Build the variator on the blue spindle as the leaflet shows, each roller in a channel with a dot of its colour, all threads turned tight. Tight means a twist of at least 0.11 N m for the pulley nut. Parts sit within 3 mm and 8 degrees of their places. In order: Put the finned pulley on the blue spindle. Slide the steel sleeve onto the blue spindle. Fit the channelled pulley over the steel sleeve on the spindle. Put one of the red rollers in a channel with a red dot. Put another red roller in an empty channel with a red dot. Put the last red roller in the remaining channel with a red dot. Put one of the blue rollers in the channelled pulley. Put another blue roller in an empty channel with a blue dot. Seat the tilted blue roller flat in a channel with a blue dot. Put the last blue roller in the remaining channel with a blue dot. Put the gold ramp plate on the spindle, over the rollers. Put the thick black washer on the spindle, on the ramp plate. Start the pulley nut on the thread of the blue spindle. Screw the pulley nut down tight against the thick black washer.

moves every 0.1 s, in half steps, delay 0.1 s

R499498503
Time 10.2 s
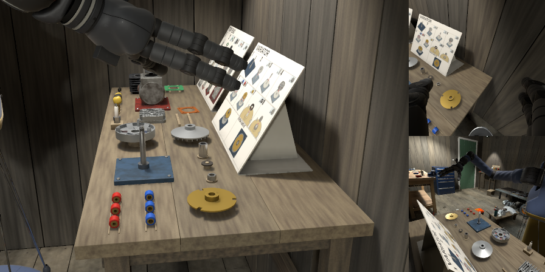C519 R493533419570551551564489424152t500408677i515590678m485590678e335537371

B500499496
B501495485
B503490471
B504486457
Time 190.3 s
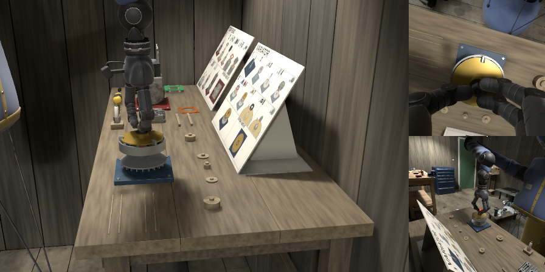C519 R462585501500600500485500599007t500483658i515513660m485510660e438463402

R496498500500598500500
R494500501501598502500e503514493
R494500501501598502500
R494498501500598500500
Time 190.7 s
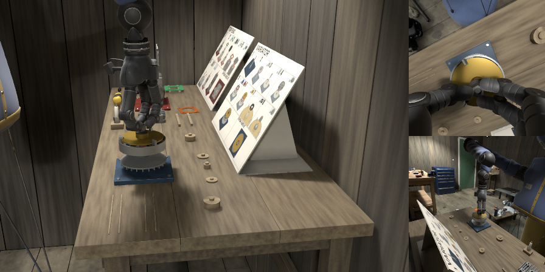C519 R462585501500600500553500585007t500483658i515514661m485511660e438466401

R495498503500596500500e503514493
R495498503500582500500t500503498i500496498m500497498
R495498503500548500500t500501500i500499500m500499500e496494498
R497498502500518500500t500499500i500501500m500501500e492482502
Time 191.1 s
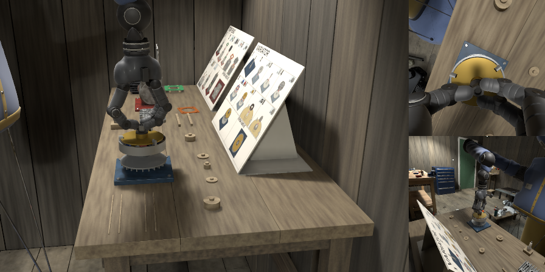C519 R462585501500600500592500538007t500483658i515514661m485511660e439467401

R497498502500502500500t500497500i500503500m500503500e490476503
R497500502500482500500t500496500i500504500m500504500e491480505
R498500501500444500500t500493500i500507500m500509500
R499498503500414500500t500495500i500508499m500511499e496490500
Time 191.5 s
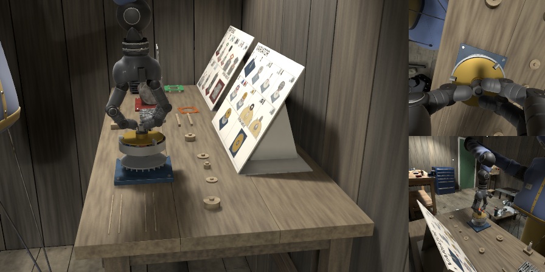C519 R461585501500600500590500543014t500480658i515517661m485514660e437462402

R501496502499400498500i500505499m500511499
R501496502499398498500i500502499m500505499e495488503
R499498503497400499500m500500501
R499498503497400499500i500499500e497490502
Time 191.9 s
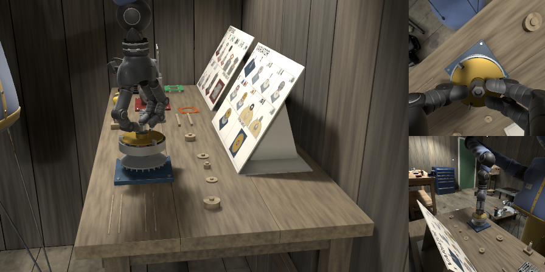C519 R462585501500600500540500592026t500476658i515523660m485525659e437459404

R501498502500398500500e494490501
R501496502500398500500m500499500
R499496503499402498500
R498498504497404499500
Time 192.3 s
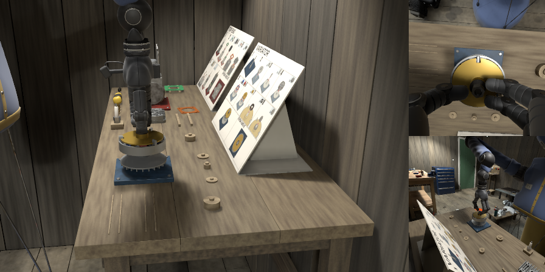C519 R462585501500600500469500595025t500475658i515523660m485523660e436457404

R499498503497406499500
R500498504500404500500
R498498504500400500500
R498498504497400499500
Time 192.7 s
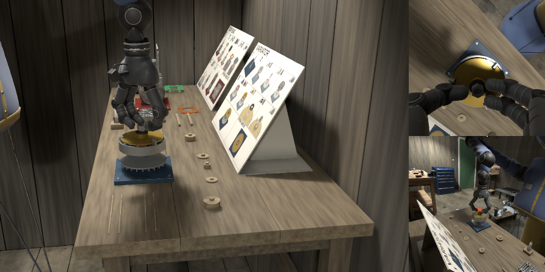C519 R462585501500600500415500553025t500475658i515522660m485523660e436456405

R498496504497400499500e497488507
R498496504499398498500
R498498504500398500500e494488501
R498498504500400500500
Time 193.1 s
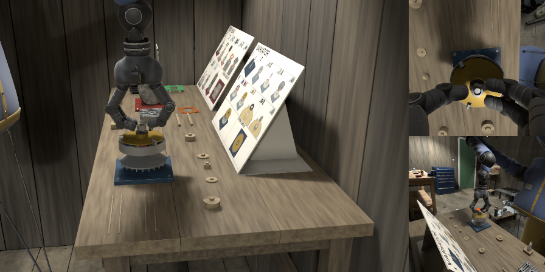C519 R462585501500600500402500483025t500475658i515522660m485523660e435453407

R498498504497400499500e498488504
R497498502499398498500e495490503
R497498502500398500500
R497496502500400500500e493488504
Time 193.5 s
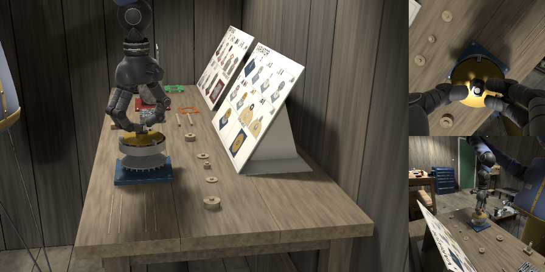C519 R462585502500600500438500421025t500475658i515522660m485523660e434450408

R497498502497400499500
R497498502499398498500e495486508
R497498502500398500500
R498496501500400500500t500501500i500499500m500498499
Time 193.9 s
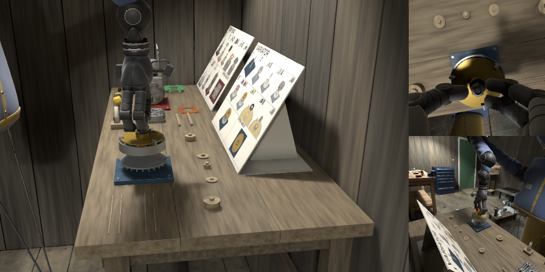C519 R462585502500600500507500400025t500475658i515522660m485523660e433447410

R498498501499400498500t500505500i500495500m500495499e494488506
R498498501499398498500m500495500
R497498502497420499500i500495500m500495500
R497498502498460501500t500503500i500495500m500496500
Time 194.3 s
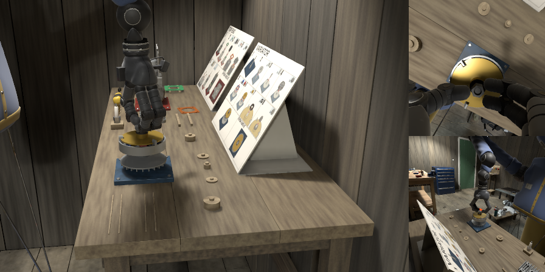C519 R462585501500600500570500429016t500480658i515518660m485519660e432444412

R498498501500490500500t500503500i500495500m500495500
Rt500503500i500501500m500495500
Rt500504500i500502500m500495500
R497496502500522500500t500499500m500495500e499502498
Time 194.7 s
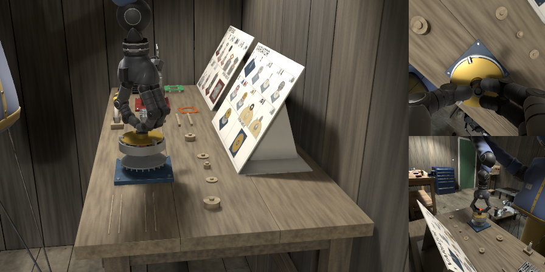C519 R461585501500600500577500436010t500482659i515516660m485513660e432444412

R499498503500560500500t500499500i500499500m500501500
R499498503500590500500t500502499i500497499m500499499e506516490
R499498503500600500500t500505497i500495498m500498498
R499498503500600500500t500507497i500495498m500495498e506518487
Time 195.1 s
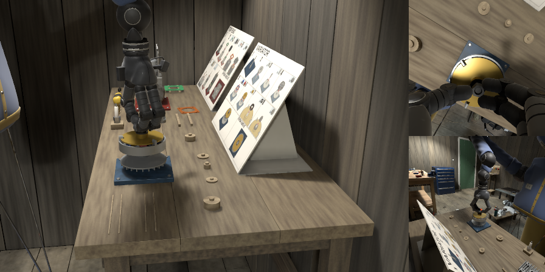C519 R461585501500600500541500409010t500482659i515516660m485512660e433446411

R499500503502600499500m500496498
R499498503502602499500i500494498e504518488
R501498502501602502500
R501498502501600502500m500498499e506518490
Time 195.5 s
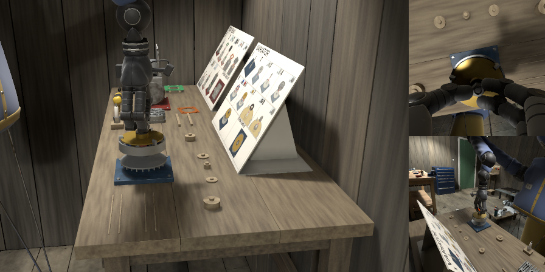C519 R462585502500600500469500405008t500483659i515516660m485510659e434449409

R500500500500600500500
R500500500500602500500e504518488
R500498500502602499500
R500498500502602499500e502518485
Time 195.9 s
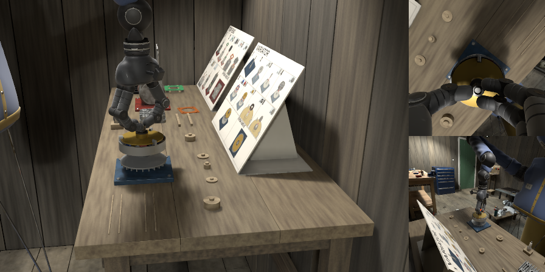C519 R462585502500600500414500449008t500483659i515516660m485510659e435452407

R499500498500602500500
R497500499501600502500e504518488
R497500499503600501500
R496498498502602499500e502518487
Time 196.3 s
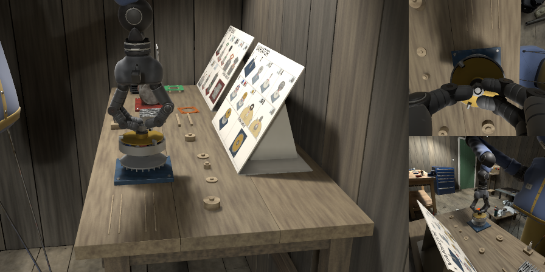C519 R462585501500600500402500519008t500483659i515516660m485510659e436456405

R496498498500602500500
R496500500500600500500e504516491
R495500499500600500500
R495498499500602500500e503516489
